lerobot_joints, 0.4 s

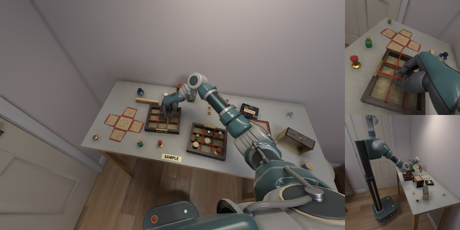R joints 35 28 -33 74 81 -79 -43, 530 -81 53, -29 18 -94, 39 92 6, 0, tips 15 40 125, 24 54 126, 6 55 125, -10 41 62, -22 39 56. Torso joints 778. Base. Camera 124 -18 667, 55 -11 -83, -20 -98 0
{"j1.pos": 35.5, "j2.pos": 27.6, "j3.pos": -33.0, "j4.pos": 74.5, "j5.pos": 81.0, "j6.pos": -79.4, "j7.pos": -43.3, "grip.pos": 0, "thumb_x.pos": 15.3, "thumb_y.pos": 40.0, "thumb_z.pos": 125.2, "index_x.pos": 24.1, "index_y.pos": 54.3, "index_z.pos": 125.7, "middle_x.pos": 6.4, "middle_y.pos": 55.4, "middle_z.pos": 125.4, "ring_x.pos": -10.2, "ring_y.pos": 41.1, "ring_z.pos": 62.0, "little_x.pos": -21.8, "little_y.pos": 39.3, "little_z.pos": 56.2, "t1.pos": 777.7, "forward.pos": 0.0, "left.pos": 0.0, "turn_left.pos": 0.0}

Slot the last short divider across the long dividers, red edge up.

{"j1.pos": 34.7, "j2.pos": 27.6, "j3.pos": -33.1, "j4.pos": 74.8, "j5.pos": 80.8, "j6.pos": -78.7, "j7.pos": -43.3, "grip.pos": 0, "thumb_x.pos": 15.3, "thumb_y.pos": 45.1, "thumb_z.pos": 123.4, "index_x.pos": 23.5, "index_y.pos": 51.6, "index_z.pos": 124.8, "middle_x.pos": 6.2, "middle_y.pos": 53.0, "middle_z.pos": 124.4, "ring_x.pos": -10.3, "ring_y.pos": 41.2, "ring_z.pos": 61.9, "little_x.pos": -21.5, "little_y.pos": 39.3, "little_z.pos": 56.1, "t1.pos": 777.7, "forward.pos": 0.0, "left.pos": 0.0, "turn_left.pos": 0.0}
